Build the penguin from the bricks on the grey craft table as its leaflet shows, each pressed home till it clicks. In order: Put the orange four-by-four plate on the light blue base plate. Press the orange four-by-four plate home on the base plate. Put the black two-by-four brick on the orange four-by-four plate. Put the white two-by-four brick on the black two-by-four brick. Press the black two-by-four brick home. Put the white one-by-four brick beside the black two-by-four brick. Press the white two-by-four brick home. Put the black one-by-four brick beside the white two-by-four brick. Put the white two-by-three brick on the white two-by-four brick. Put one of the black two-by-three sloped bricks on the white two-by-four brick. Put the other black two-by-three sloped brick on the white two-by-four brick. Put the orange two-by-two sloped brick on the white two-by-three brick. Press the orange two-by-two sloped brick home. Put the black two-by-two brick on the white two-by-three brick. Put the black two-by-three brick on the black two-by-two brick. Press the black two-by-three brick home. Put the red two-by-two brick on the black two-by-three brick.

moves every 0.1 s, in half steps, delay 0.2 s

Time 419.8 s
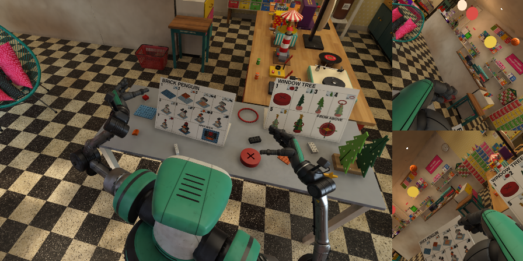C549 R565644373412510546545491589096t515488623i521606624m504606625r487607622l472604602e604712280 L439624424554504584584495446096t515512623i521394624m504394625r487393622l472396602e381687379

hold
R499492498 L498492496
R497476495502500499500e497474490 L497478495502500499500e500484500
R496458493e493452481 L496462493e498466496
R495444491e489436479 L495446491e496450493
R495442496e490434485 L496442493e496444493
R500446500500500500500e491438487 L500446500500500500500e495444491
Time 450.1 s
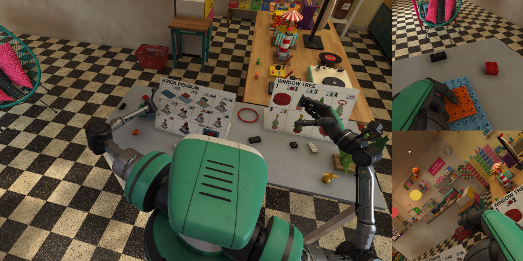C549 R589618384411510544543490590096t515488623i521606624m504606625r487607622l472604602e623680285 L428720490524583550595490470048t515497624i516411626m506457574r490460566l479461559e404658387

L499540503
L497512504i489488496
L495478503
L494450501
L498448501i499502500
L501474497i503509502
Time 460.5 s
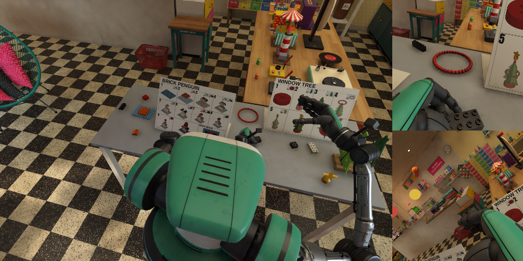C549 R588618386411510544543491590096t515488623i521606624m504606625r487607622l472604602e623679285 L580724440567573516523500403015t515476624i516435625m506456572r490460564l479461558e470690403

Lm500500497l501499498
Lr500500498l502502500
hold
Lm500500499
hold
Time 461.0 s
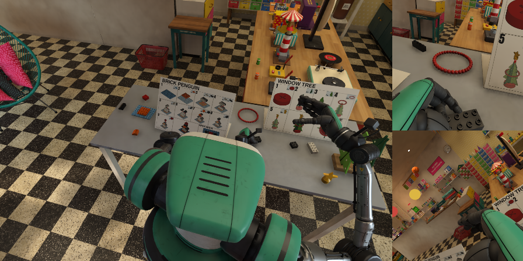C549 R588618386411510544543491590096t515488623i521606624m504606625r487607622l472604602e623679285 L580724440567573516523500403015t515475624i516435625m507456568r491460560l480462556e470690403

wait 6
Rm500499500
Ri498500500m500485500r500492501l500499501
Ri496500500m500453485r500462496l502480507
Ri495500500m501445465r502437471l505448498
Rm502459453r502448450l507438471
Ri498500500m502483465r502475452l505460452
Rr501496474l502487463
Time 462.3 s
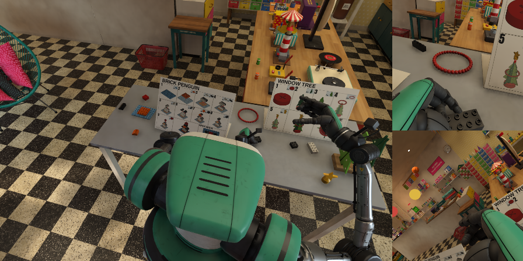C549 R588618386411510544543491590076t515488623i517605624m505552600r488552605l475564607e623679285 L580724440567573516523500403015t515475624i516435625m507456568r491460560l480462556e470690403

Rl500501483
Rl501500497
R505508502499502498500t500505501i500495501r500500499l500501498 L500488500
R517522507497508495500t500511501i500489501 L498470501
R531540511494514492500t500508501i500492501 L494444501500498500500
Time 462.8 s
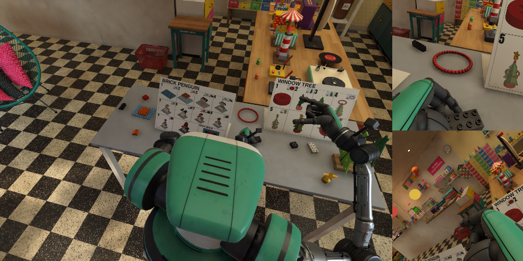C549 R588618386411510544543491590071t515488623i515605624m506543575r490540567l479538561e623679285 L580724440567573516523500403015t515475624i516435625m507456568r491460560l480462556e470690403

R542556516493520490500t500506500i500494500r500500499 L488422504500496500500e495472516
R553568520492524489500t500503501i500496501 L483404507502494499500e492464520
R559576523488526486500t500511501i500487501m500500498r500501498l501500498 L478398509500494500500e494462519
R561580527488528486500t500503500i500497500m500500499r500501500l501500499 L476394510500492500500e496460518
R561582527486528487500t500509500i500492500m500500498r500500499l500500499 L474392511500490500500e499458516
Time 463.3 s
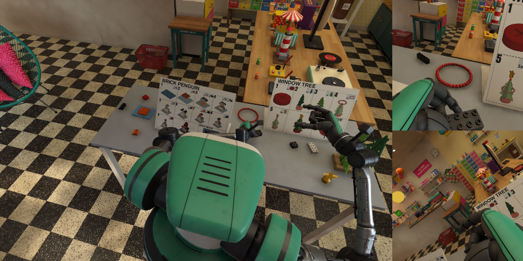C549 R601634392422522558558492581050t515501625i515590626m506543574r490540566l478539560e622680277 L577703441567572519527500404015t515475624i516435625m507456568r491460560l480462556e468683407

R563582526486528487500t500497499i500506499m500500501r500500501l500500501 L474390511500490500500e503458514
R563580526485530488500 L474390511500490500500e506456512
R561582527485530488500r500500501 L474392511500490500500e509456513
R561580527483530489500 L473392509502488499500e513454511
R561582527484528490500 L470394511502488499500e512452510
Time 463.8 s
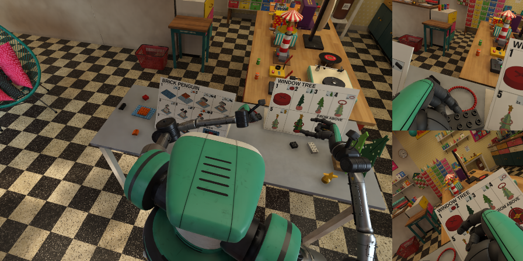C549 R617654399440537571575494566049t515503624i515591625m506543574r490540566l479539560e622680273 L571677444565572524535500406015t515475624i516435625m507456568r491460560l480462556e469671411

R561578527484528490500 L467394515500488500500e508450507
R562582528482530491500 L456400519500488500500e498452505
R562580528483530493500 L444406522502488499500e488456506
R560580529483530493500 L430422530502488499500e471464506
R560582529481530494500 L418440534499488498500e460476505
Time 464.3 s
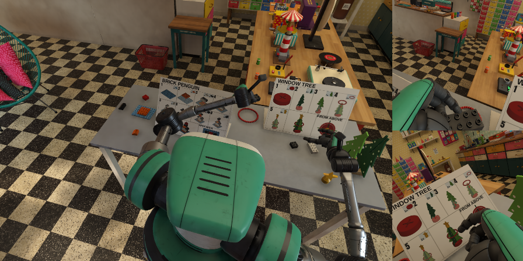C549 R634676406462552576589496546051t515502624i515592625m506543574r490540566l479539560e620685279 L561650448563571532545501410015t515475624i516435625m507456568r491460560l480462556e469659413

R561580531482530496500 L408458539499488498500e443486503
R561582531480530497500 L401480540500488500500
R559576530483528498500 L398494542502488499500
R552566527486526498500 L398504542500488500500
R542554521487522498500 L398510542500490500500e416510485
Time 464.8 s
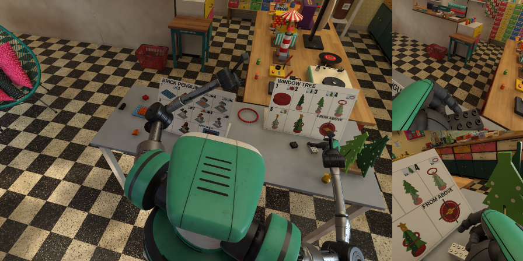C549 R651698414484566574597499523051t515502624i515592625m506543574r490540566l479539560e617690292 L538638458560570538554500416015t515475624i516435625m507456568r491460560l480462556e454657414

R531540516490516498500 L398514542500492500500e413508480
R519524510494510501500 L403518539500492500500e417508476
L414518534500492500500
L432516526
L451514519500498500500
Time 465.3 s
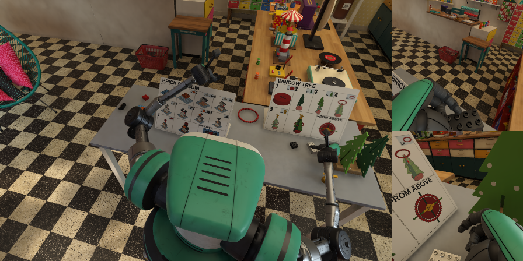C549 R660710418494572569600500509051t515502624i515592625m506543574r490540566l479539560e615691301 L512642469557570543561500421015t515475624i516435625m507456568r491460560l480462556e433660408

L470508511500498500500
L487504505
hold
hold
hold
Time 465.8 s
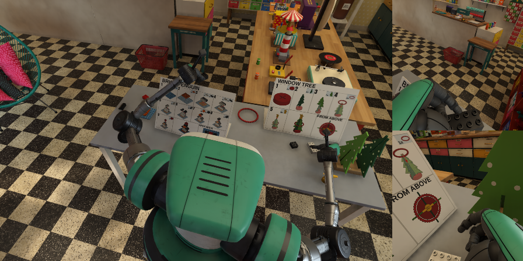C549 R660710418494572569600500509051t515502624i515592625m506543574r490540566l479539560e614691301 L503644472556570545562500422015t515475624i516435625m507456568r491460560l480462556e427660405

R498512505t500506500i500493500
R498526514500502500500
R499540521t500506500i500493500
R500544522t500505500i500494500
R497542520t500505500i500494500
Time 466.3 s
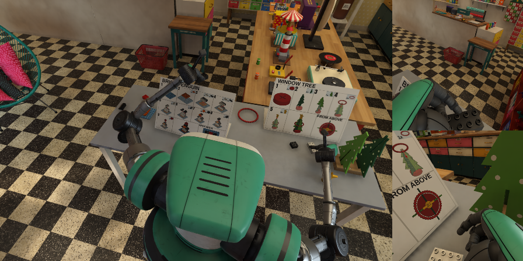C549 R660716421494572569600500508041t515508624i516584625m506543574r490540566l479539560e613692304 L503644472556570545562500422015t515475624i516435625m507456568r491460560l480462556e427660406

R498534517499502498500t500505500i500494500
R499524512t500504500i500495500e496496513
R499514507t500504500i500496500e501492506
R501506502t500503500i500495500e503494501
Rt500504500
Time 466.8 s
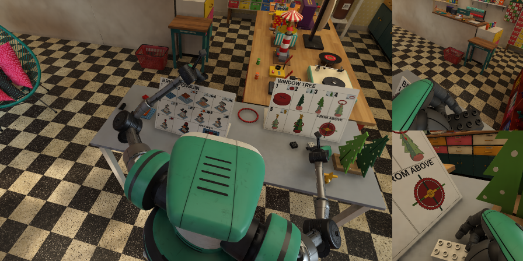C549 R660723425495573569600499507031t515514624i516577625m506543574r490540566l479539560e611692308 L503644472556570545562500422015t515475624i516435625m507456568r491460560l480462556e427660406

R500500500t500504500i500496500
Rt500504500i500496500
Rt500504500
Rt500504500i500496500
Rt500504500
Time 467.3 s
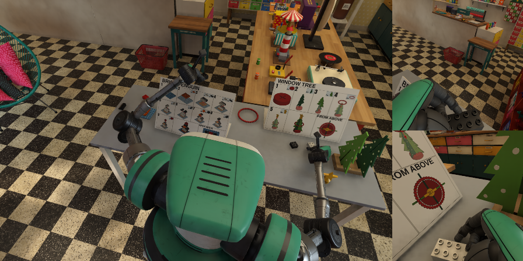C549 R660724425495573569600499507022t515520624i516571625m506543574r490540566l479539560e611692308 L503644472556570545562500422015t515475624i516435625m507456568r491460560l480462556e427660406

Rt499504500i499496500
Rt499504500i499496500
Rt499500500i499500500
Rt501512497i502489497m500500499r500500499l500500499
Rt503524493i504477492m500500497r500500497l500500497
Rt504533488i506469487l501500497
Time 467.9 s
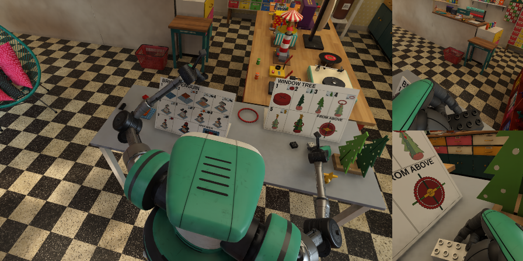C549 R660724425495573569600499507016t515524624i515567625m506543574r490540566l479539560e611692308 L503644472556570545562500422015t515475624i516435625m507456568r491460560l480462556e427660406

Rm500500497r500500497
Rt503532488i506468487m500500497r500500497l501501498
Rm500500497l501500498
Rm500500497r500500498l502497500
Ri506469486l502497501
hold
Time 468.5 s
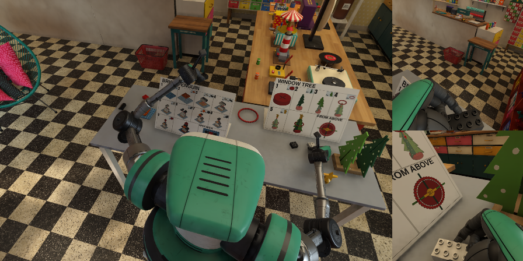C549 R660724425495573569600499507014t515526624i515566625m507543569r490540561l479540555e611692308 L503644472556570545562500422015t515475624i516435625m507456568r491460560l480462556e427660406

Rl501499501
hold
hold
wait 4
R499480498
R499458494
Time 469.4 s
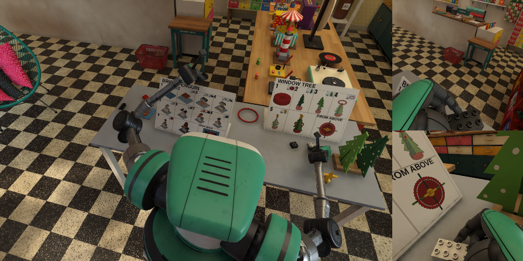C549 R660724425495573569600499507014t515526624i515565625m507543567r490540561l481536557e611692308 L503644472556570545562500422015t515475624i516435625m507456568r491460560l480462556e427660406

R497436481503502501500
R495424469503506501500
R494414458500508500500
R493410452500508500500
R491408448501508502500
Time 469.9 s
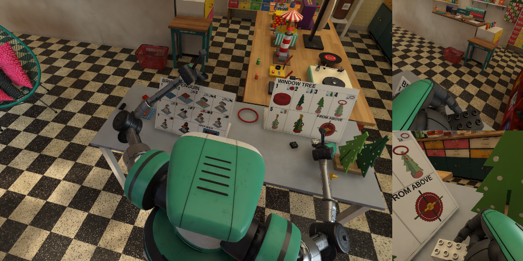C549 R659707419498572570600499504014t515526624i515565625m507543567r490540561l481536557e615689302 L503644472556570545562500422015t515475624i516435625m507456568r491460560l480462556e427660405

R490410447501510502500
R490410447501512502500
R490410447500512500500e514480475
R491410444502510499500
R491412444503510501500
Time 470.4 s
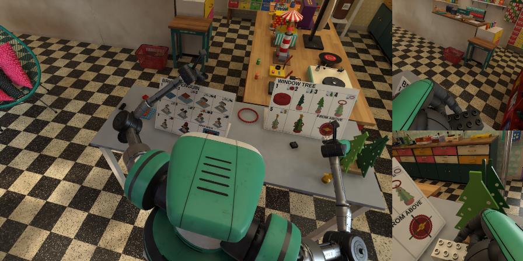C549 R657684405505571570600500494014t515526624i515565625m507543567r490540561l481536557e620683293 L503644472556570545562500422015t515475624i516435625m507456568r491460560l480462556e427660405

R491410444501512502500
R489410445501512502500
R489410445500510500500
R492412446500510500500
R494418449500508500500e513456486
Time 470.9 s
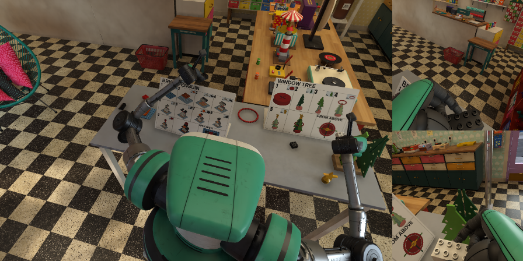C549 R655661390511570571599500484014t515526624i515565625m507543567r490540561l481536557e624675288 L503644472556570545562500422015t515475624i516435625m507456568r491460560l480462556e427660405

R495430455500506500500e512458485
R496446466500504500500e508464485
R497462477e506470486
R498480488e503478489
R498494496
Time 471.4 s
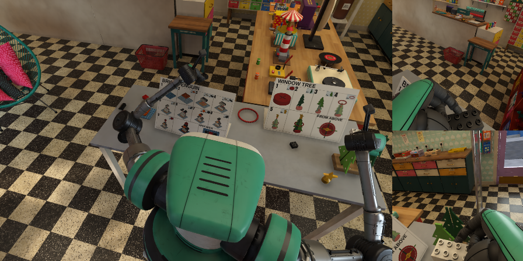C549 R653645380515569570598500479014t515526624i515565625m507543567r490540561l481536557e626665284 L503644472556570545562500422015t515475624i516435625m507456568r491460560l480462556e427660405

hold
hold
hold
B499502500
B497507500
B494513500
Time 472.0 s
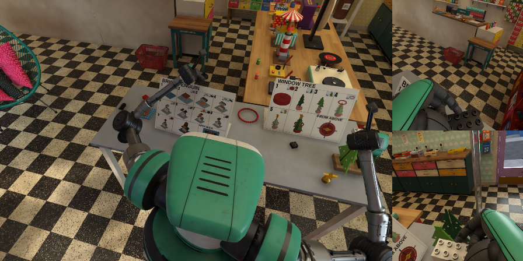C549 R653644380515570570598500479014t515526624i515565625m507543567r490540561l481536557e626665284 L503644472556570545562500422015t515475624i516435625m507456568r491460560l480462556e427660405

B491518500
B489523500
B487528500
B485533500
B483537500
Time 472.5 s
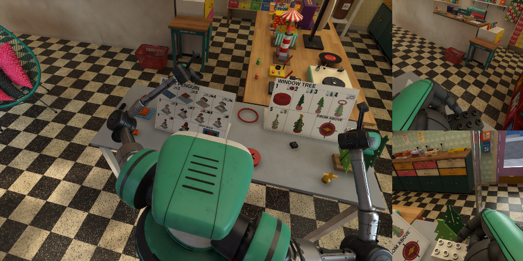C549 R644644381515569570598500479014t515526624i515565625m507543567r490540561l481536557e615665285 L493644473556570545562500422015t515475624i516435625m507456568r491460560l480462556e415660407

B481540500
B479543501
L497498499 B478547501
B477550500
B476551500
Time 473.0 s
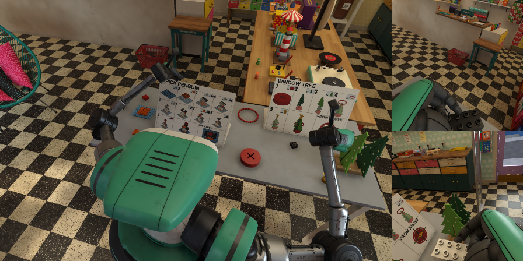C549 R621644384515570570598500479014t515526624i515565625m507543567r490540561l481536557e592665288 L470644476556570545562500422015t515475624i516435625m507456568r491460560l480462556e392660409

B475552500
B475553500
B475553500
B475553501
R500500500 B475552501
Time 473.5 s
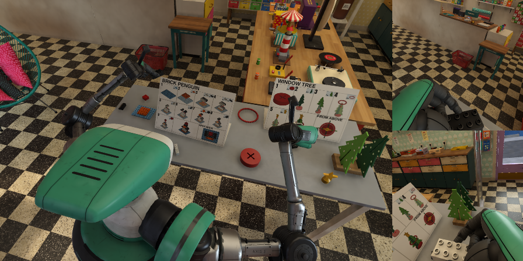C549 R591644387515569570598500479014t515526624i515565625m507543567r490540561l481536557e562665292 L440644480556570545562500422015t515475624i516435625m507456568r491460560l480462556e362660413

B476550500
B478548500
B479545500
B480542500
B481539500
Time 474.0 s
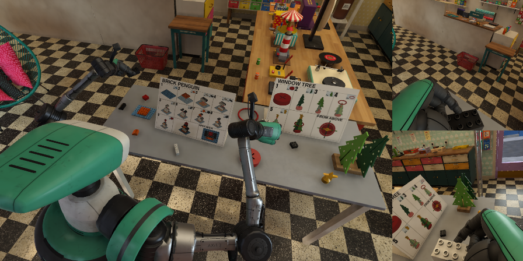C549 R562644391515569570598500479014t515526624i515565625m507543567r490540561l481536557e533665295 L411644483556570545563500422015t515475624i516435625m507456568r491460560l480462556e333660416

B483535501
B486530501
B488526500
B490521500
B493516500
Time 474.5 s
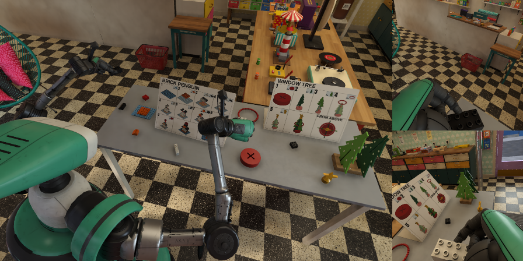C549 R541644393515569570598500480014t515526624i515565625m507543567r490540561l481536557e514665297 L390644485556570545563500422015t515475624i516435625m507456568r491460560l480462556e314660418

B496510500
B498505500
hold
hold
hold
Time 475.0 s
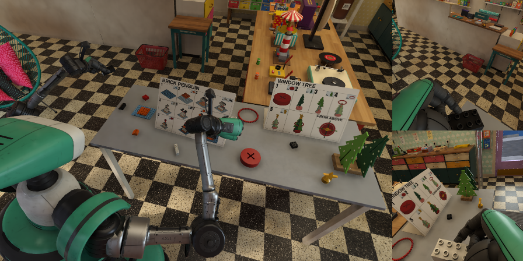C549 R535644394515570570598500480014t515526624i515565625m507543567r490540561l481536557e509665298 L384644486556570545563500422015t515475624i516435625m507456568r491460560l480462556e308660419

hold
L505516504500504500500
L515536508500510500500
L525560514498518501500
L530572518498526501500
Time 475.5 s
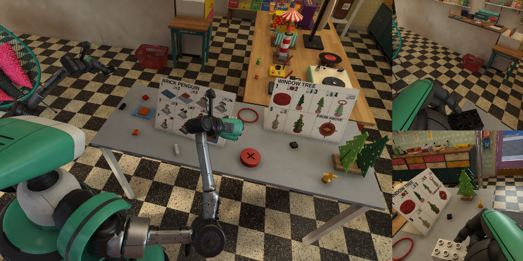C549 R535644394515569570598500480014t515526624i515565625m507543567r490540561l481536557e509665298 L385646487556570544561500421015t515475624i516435625m507456568r491460560l480462556e308661418

L529578521499532498500
L528576519499534498500
L528574519500536500500
L528570519500536500500
L526568520498536501500e498510496
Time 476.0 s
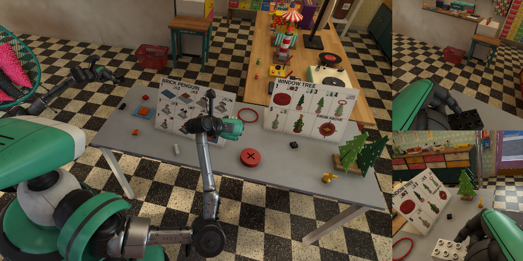C549 R535644394515570570598500480014t515526624i515565625m507543567r490540561l481536557e509665298 L393665491565571527539499408015t515475624i516435625m507456568r491460560l480462556e304667415

L528566519498536501500
L526566520500536500500
L528568519500536500500
L528570519500536500500
L531574520500536500500
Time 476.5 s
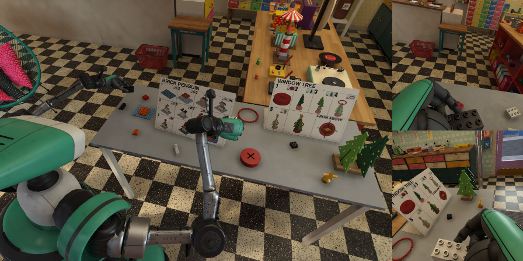C549 R535644394515570570598500480014t515526624i515565625m507543567r490540561l481536557e509665298 L402685496570572501504498400015t515475624i516435625m507456568r491460560l480462556e307671416

L532582522500536500500
L533586521498534501500
L529584516498528501500
L523574513501520502500
L513558507503510501500
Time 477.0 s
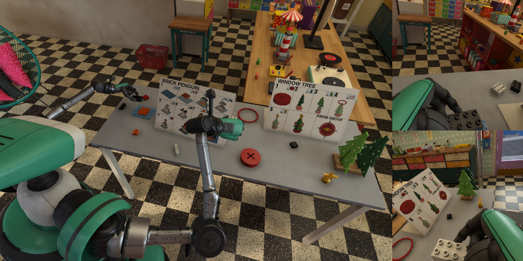C549 R535644394515570570598500480014t515526624i515565625m507543567r490540561l481536557e509665298 L410706500566572479473496404015t515475624i516435625m507456568r491460560l480462556e321680419

L506542503
L500522500
hold
hold
hold
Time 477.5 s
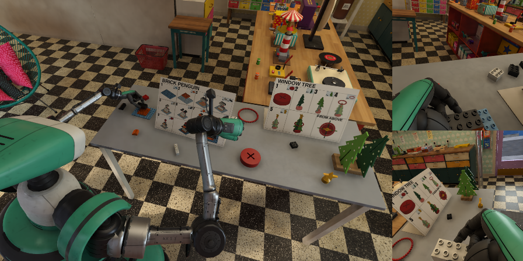C549 R535644394515570570598500480014t515526624i515565625m507543567r490540561l481536557e509665298 L412716501565572476468497405015t515475624i516435625m507456568r491460560l480462556e326683419

L508504498
L518506495501498502500
L520508494
L516506496
hold
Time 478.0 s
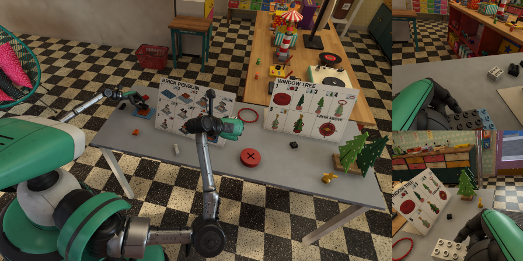C549 R535644394515570570598500480014t515526624i515565625m507543567r490540561l481536557e509665298 L414717500565573477469498405015t515475624i516435625m507456568r491460560l480462556e327684419

hold
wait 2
L501500497
L501502497499500498500
L499504498
hold
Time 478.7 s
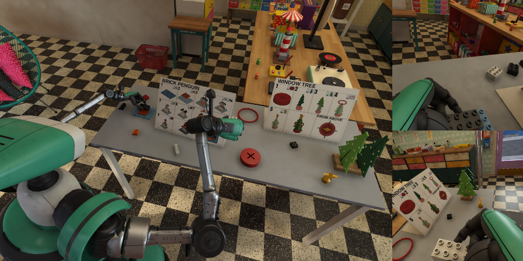C549 R535644394515570570598500480014t515526624i515565625m507543567r490540561l481536557e509665298 L415718500565573477469497405015t515475624i516435625m507456568r491460560l480462556e327684419

L499504498
L500504500
L500506500
L500506500
hold
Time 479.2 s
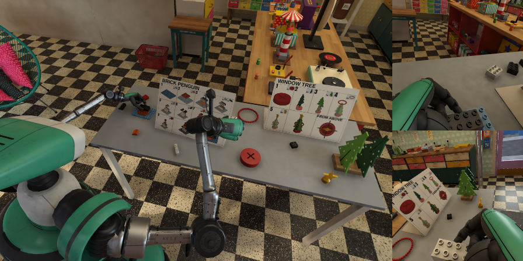C549 R535644394515570570598500480014t515526624i515565625m507543567r490540561l481536557e509665298 L415719500565572477469497405015t515475624i516435625m507456568r491460560l480462556e328685419

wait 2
L501504497500500500500t501483496i502516495l500501500
L501502497t500499500i500500501l500500501
Lt500501500i500499500l500499500
L501502497t500501500i500499500l500499500
L501500497t500502499i500499499
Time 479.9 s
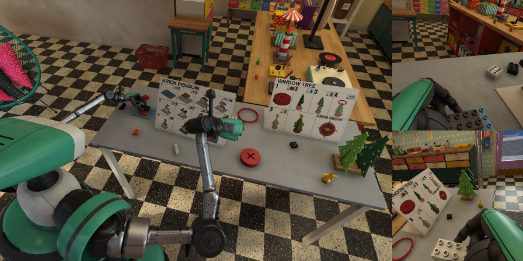C549 R535644394515570570598500480014t515526624i515565625m507543567r490540561l481536557e509665298 L415719500565572477469498405017t515477625i515433626m507456568r491460560l480462556e327685418

L499498498t500502500i500498500
L498496496t500508500i500491500m500500502r500500502l500500502
L499494498t500506500i500491500r500499503
L499488498m500500505r500500504
L500482500r499500503l500499501
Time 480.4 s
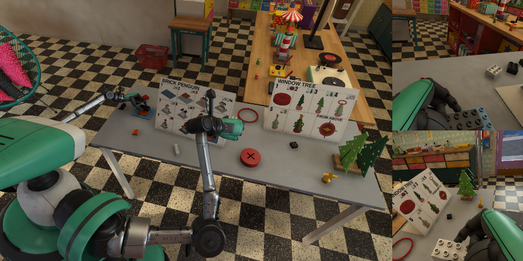C549 R535644394515570570598500480014t515526624i515565625m507543567r490540561l481536557e509665298 L415719499565572477469497405026t515482624i515427625m507456569r491460561l479462557e327685418

L500478500m500500504
L500476500r500500502l500499501e494486505
L498480496498500505500t500499500l500500501
L498482492498502513500r500500501l500500501
L498488483494502519500
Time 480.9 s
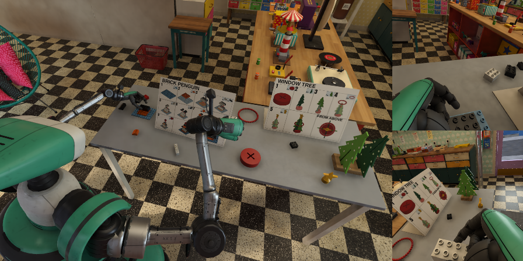C549 R535644394515570570598500480014t515526624i515565625m507543567r490540561l481536557e509665298 L415714499565572477469497405030t515484624i515423625m507456574r490460565l479461559e325682419

L497492477493502522500
L496498475494502523500
L495500478496502522500
L497502486496502518500
L500508491496502513500
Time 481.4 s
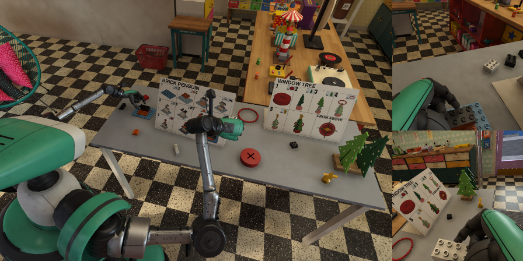C549 R535644394515570570598500480014t515526624i515565625m507543567r490540561l481536557e509665298 L414713494551582473470488406029t515483624i515423625m507456574r490460566l479461559e325678421

L501512497
L501518497
L499522498
L499528498
L499536498i499499501
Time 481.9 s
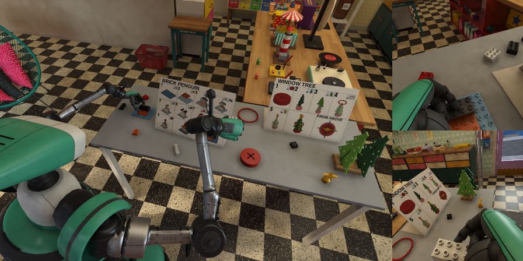C549 R535644394515569570598500480014t515526624i515565625m507543567r490540561l481536557e509665298 L414715493545585471470484406029t515483624i516424625m507456574r490460566l479461559e326678421

L500542496i498498501
L500540496i497496501
L499534494i497494501
L499518494i496493501
L499500494i496493501
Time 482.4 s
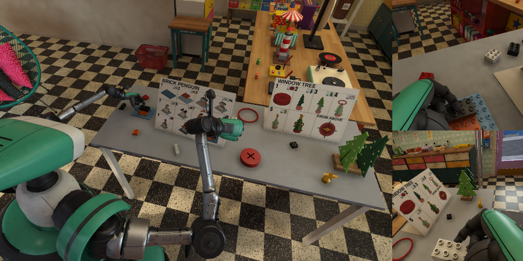C549 R535644393515569571598500480014t515526624i515565625m507543567r490540561l481536557e509665298 L414716493547584473470487406027t515483624i517427625m507456574r490460566l479461559e326679421

L498480496i496493501
L498466501
L500468500i499498500
Li502503499
hold
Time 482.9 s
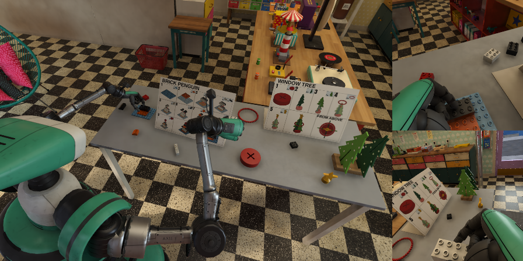C549 R535644394515570570598500480014t515526624i515565625m507543567r490540561l481536557e509665298 L413712493545585471470484406031t515483624i513419626m507456574r490460566l479461559e326677422

Li502503500
hold
hold
L501484488500498500500t500507501i500494500
L500470475501494497500t500512501i500488500
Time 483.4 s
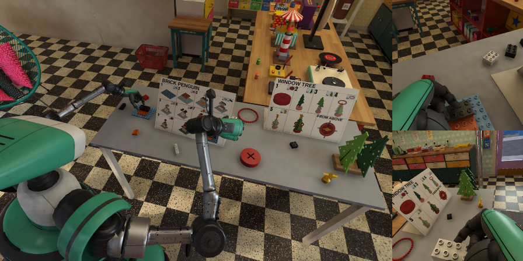C549 R535644394515570570598500480014t515526624i515565625m507543567r490540561l481536557e509665298 L413711492544585471470483406029t515483624i515423626m507456574r490460566l479461559e327676422

L504470451502490495500t500516500i500484500e451490489
L504480426502488495500t500517500i500483500
L506488404503486494500t500515499i500488499
L508492394503484492500i500492499
L509496392503484492500
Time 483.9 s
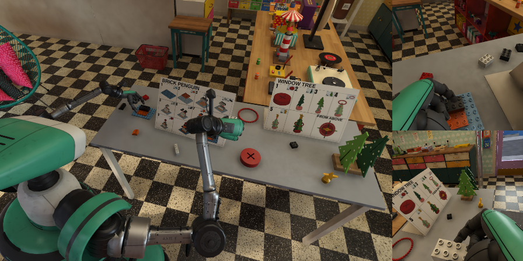C549 R535644394515570570598500480014t515526624i515565625m507543567r490540561l481536557e509665298 L415706480549584476477486404060t515504625i515401626m507456574r490460566l479461559e314675418

L511498391503484492500
L518498391503484492500
L526500394503484492500
L538500399503486494500
L547502405503486494500e543534509
